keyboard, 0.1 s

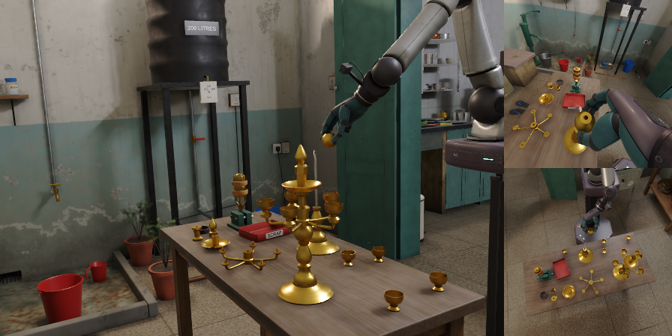R 220 122 1286, -45 88 -14, -30 0 95, 39, tips 15 20 124, 24 74 125, 6 74 125, -10 43 56, -22 42 51. Base. Camera 462, -1 15 99, 100 5 0

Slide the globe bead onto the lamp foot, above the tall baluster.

> a5 f1 w5 x15
